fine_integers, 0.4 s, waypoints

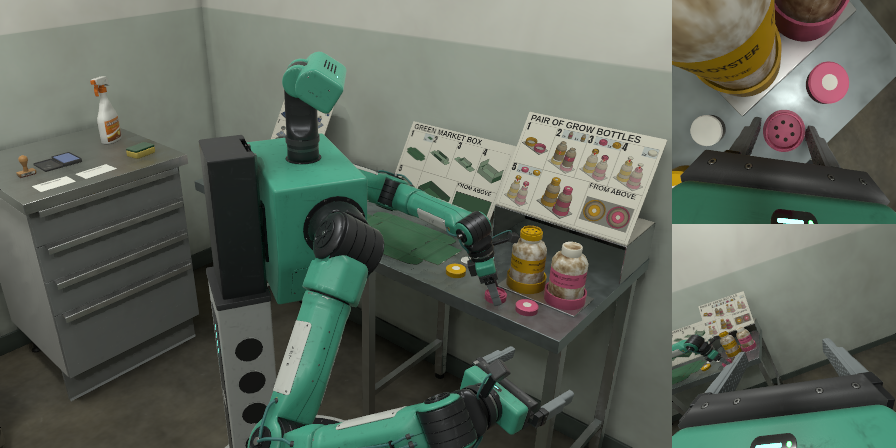R 273 -616 266, 94 32 -7, 31 -94 -12, 110. L 563 -33 16, 32 -15 -94, -43 -90 0, 66. Base. Camera -286 -1327 968, 27 86 -44, 95 -31 -2
27282,-61614,26554,-20895,-2176,-19063,11000,56291,-3304,1554,29450,-6605,5328,6571,0,0,0

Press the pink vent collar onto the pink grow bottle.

27299,-61610,26552,-20892,-2188,-19077,11000,56332,-3414,1962,29453,-6607,5322,4197,2,0,1
